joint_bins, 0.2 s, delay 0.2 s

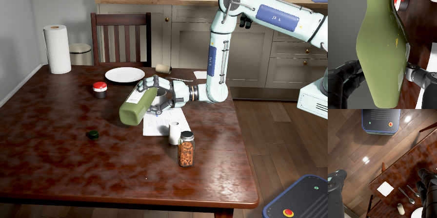R joints -41 36 -7 88 -36 82 -73, 530 49 328, 0 0 -100, 0 100 0, 152, tips 0 -92 177, 15 90 178, -15 90 178. L joints 14 61 -23 112 59 -103 42, 623 622 100, 63 78 -6, 7 -14 -99, 70, tips 0 52 176, 15 -41 178, -15 -41 178. Torso joints 498. Camera -348 1399 696, 66 -60 -46, -67 -74 1

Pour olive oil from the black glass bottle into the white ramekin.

128 128 128 128 128 128 128 255 128 128 128 128 128 128 128 128 128 127 131 127 127 131 125 125 93 128 128 128 128 128 128 128 128 128 128
